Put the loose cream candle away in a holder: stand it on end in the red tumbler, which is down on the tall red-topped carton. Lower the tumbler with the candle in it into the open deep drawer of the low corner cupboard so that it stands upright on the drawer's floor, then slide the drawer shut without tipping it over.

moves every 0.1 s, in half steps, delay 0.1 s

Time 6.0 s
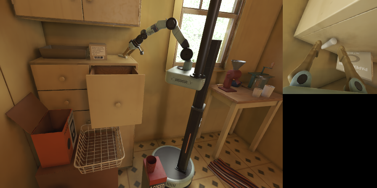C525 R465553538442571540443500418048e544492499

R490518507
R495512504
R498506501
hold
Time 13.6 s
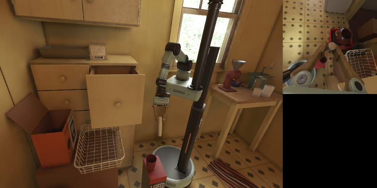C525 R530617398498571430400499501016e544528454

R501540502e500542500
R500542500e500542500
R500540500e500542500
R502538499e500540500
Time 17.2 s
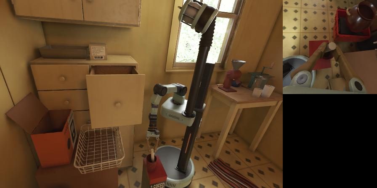C525 R527690410501574433400503501016e533596455

R501558502
R501538502
R501522502
R500510500502500499508
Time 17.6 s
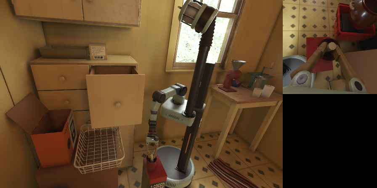C525 R527700410501574433400503501016e533606455

R500504500
hold
hold
hold
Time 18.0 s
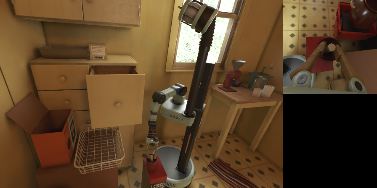C525 R527700410501575433400503501024e533606455

hold
hold
hold
R500492500
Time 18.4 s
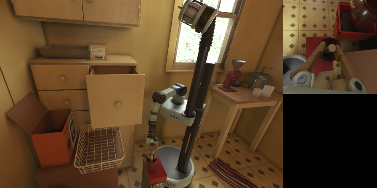C525 R527700410501575434400503501024e533606454

R502482499500500500503
R506470498499498498500
R513462496501496496510
R527460492503490489500
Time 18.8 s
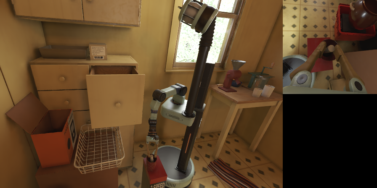C525 R528694410503575434400504500034e533600454

R540464493508484483514
R548476499515480481500
R547488505522478481513
R537498513525478487500
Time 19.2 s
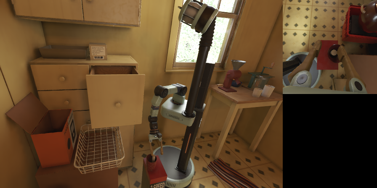C525 R538689409521580444402517488060e536593452

R522504521527480494514
R505508524530484504500
R488510522530488510514
R471512514528490517500
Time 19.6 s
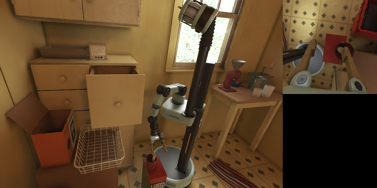C525 R539690413526590464404520480087e539591450

R458512508525494524510
R454508500520496526500
R455504494511498526503
R466502491505500519500
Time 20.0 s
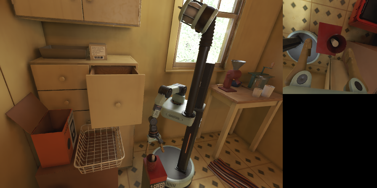C525 R530692414510597478402505479100e542592447

R477500492504500513500
hold
hold
R500500500
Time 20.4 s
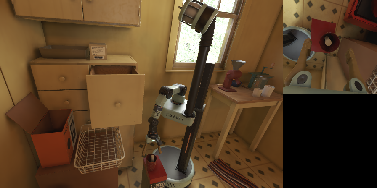C525 R527692413504598480402500479100e542592446

hold
hold
hold
hold
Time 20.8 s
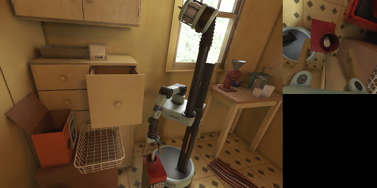C525 R527692412504598480402500479100e542592446

R501500502
R501500504
hold
hold
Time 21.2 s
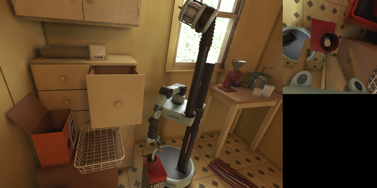C525 R527692413504598480402500479100e542592447

hold
hold
hold
hold
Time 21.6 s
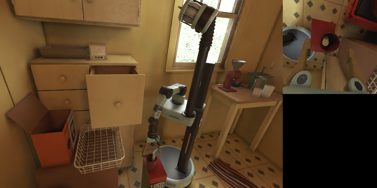C525 R527692413504598480402500479100e542592447

hold
hold
hold
hold
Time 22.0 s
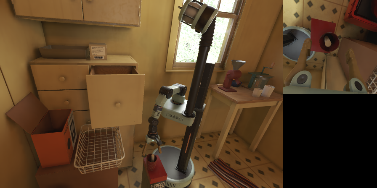C525 R527692413504598480402500479100e542592447

hold
hold
R500506500
R501514498
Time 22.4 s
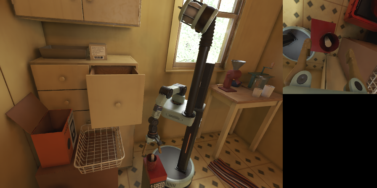C525 R527693413504598480402500479100e542592446

R501524498
R503534497
R503540497
R503538497
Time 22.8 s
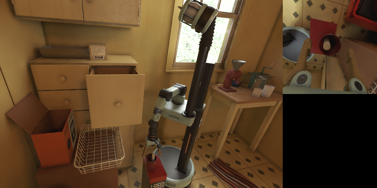C525 R528700412505598480402500479100e542599445

R501528498
R499518498
R500508500
R500502500
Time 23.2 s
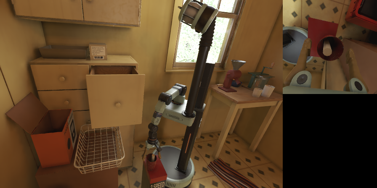C525 R528704412505598480402500479100e542603445

hold
R500500500500500500464
hold
hold
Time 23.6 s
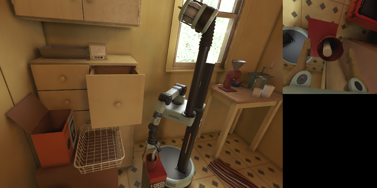C525 R528704412505598480402500479100e542603445

hold
hold
hold
hold
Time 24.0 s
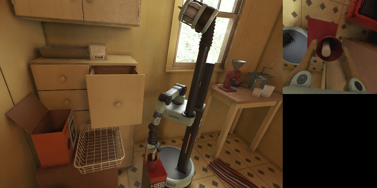C525 R528704412505598480402500479067e542603445

hold
R500490500
R500478500
R499456498
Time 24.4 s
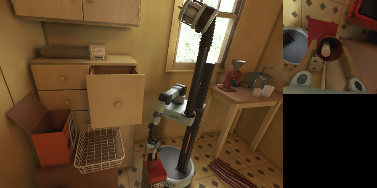C525 R528702412504598480402500479067e542601445

R499436498
R499414498
R500398500
R500386500
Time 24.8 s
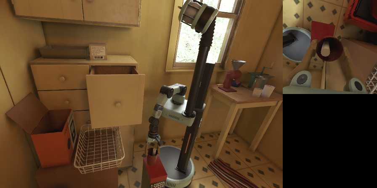C525 R527685411504598480402500479067e544586447

R502382501
R502382501
R500382500499500498500
R500380500
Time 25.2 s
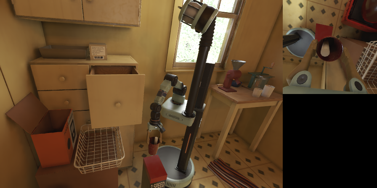C525 R528660411504598479402500479067e549569454

R500382500500500500500
R501394502
R501410502
R500434500
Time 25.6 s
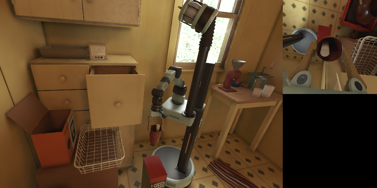C525 R528637412504598479402500479067e555560461

R498458501
R500480500
hold
R500498500
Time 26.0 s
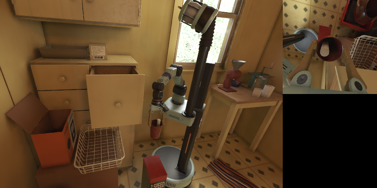C525 R528632412504598480402500479067e556559462

hold
hold
R501494502
R501486502e500488500
